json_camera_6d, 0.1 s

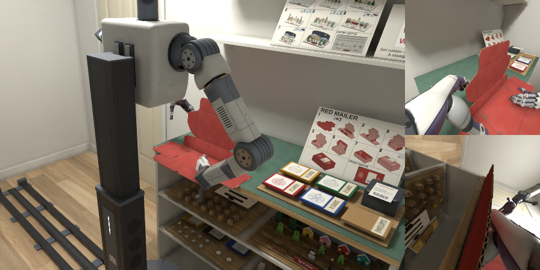R 50 156 1453, 61 4 79, -74 -34 58, 96, tips 14 -12 123, 20 102 125, 4 106 125, -12 107 122, -28 104 102. L -102 -97 1607, 23 95 -20, -93 16 -34, 96, tips 15 12 123, 21 -106 124, 4 -107 125, -13 -107 122, -28 -104 102. Base. Camera 1590, 4 -92 -40
{"right": {"position": [0.050, 0.156, 1.453], "rotation": [-0.291, 0.940, 0.176, -0.738, -0.338, 0.584], "gripper": 0.096, "thumb": [0.014, -0.012, 0.123], "index": [0.020, 0.102, 0.125], "middle": [0.004, 0.106, 0.125], "ring": [-0.012, 0.107, 0.122], "little": [-0.028, 0.104, 0.102]}, "left": {"position": [-0.102, -0.097, 1.607], "rotation": [0.294, -0.261, -0.920, -0.927, 0.157, -0.340], "gripper": 0.096, "thumb": [0.015, 0.012, 0.123], "index": [0.021, -0.106, 0.124], "middle": [0.004, -0.107, 0.125], "ring": [-0.013, -0.107, 0.122], "little": [-0.028, -0.104, 0.102]}, "base": [0.000, 0.000, 0.000]}

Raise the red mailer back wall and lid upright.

{"right": {"position": [0.052, 0.166, 1.454], "rotation": [-0.288, 0.946, 0.150, -0.740, -0.319, 0.592], "gripper": 0.086, "thumb": [0.022, -0.009, 0.122], "index": [0.030, 0.091, 0.127], "middle": [0.004, 0.106, 0.125], "ring": [-0.013, 0.107, 0.122], "little": [-0.028, 0.104, 0.102]}, "left": {"position": [-0.122, -0.087, 1.590], "rotation": [0.163, -0.168, -0.972, -0.970, 0.155, -0.189], "gripper": 0.096, "thumb": [0.015, 0.012, 0.123], "index": [0.022, -0.104, 0.124], "middle": [0.004, -0.107, 0.125], "ring": [-0.013, -0.107, 0.122], "little": [-0.028, -0.104, 0.102]}, "base": [0.000, 0.000, 0.000]}
